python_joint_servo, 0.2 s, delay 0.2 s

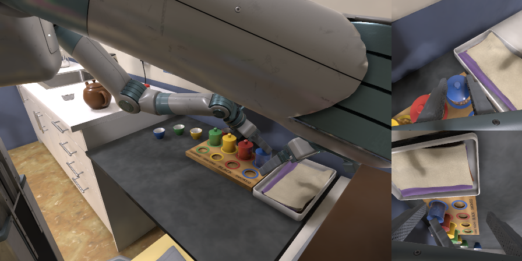R joints 62 39 -90 71 -67 50 103, 650 -181 913, 0 60 -80, -100 0 0, 128. L joints 30 3 -51 78 -5 -64 46, 713 -31 880, 66 -9 -74, -14 -99 0, 40. Torso joints 920. Base. Camera 187 -599 1331, 36 82 -45, 91 -42 -4
right.servo_j([1.075, 0.686, -1.575, 1.247, -1.161, 0.867, 1.806])
right.gripper.move(0.128)
left.servo_j([0.522, 0.053, -0.883, 1.356, -0.079, -1.110, 0.803])
left.gripper.move(0.040)
torso.move(0.920)
base.move(0.000, 0.000, 0.000)

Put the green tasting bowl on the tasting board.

right.servo_j([1.076, 0.687, -1.575, 1.248, -1.162, 0.867, 1.807])
left.servo_j([0.514, 0.072, -0.884, 1.462, -0.069, -1.198, 0.796])
base.move(0.000, 0.000, -0.001)
